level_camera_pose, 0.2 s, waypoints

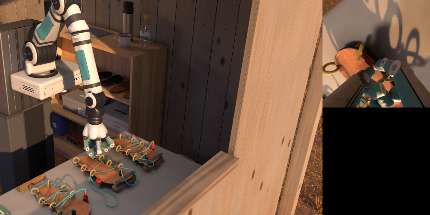R -226 925 1444, 0 99 -10, 84 -6 -53, 37, tips 0 25 106, 11 -3 148, 16 22 108, -16 22 108, -10 -3 148. Base. Camera 975, 3 43 90, 100 -7 0
R444731611500599490584494447037t500500500i500500500m500500500r500500500l500500500 B500500500

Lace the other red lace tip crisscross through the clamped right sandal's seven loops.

R443731612498599487588496454037i495500498m500499500l505501498
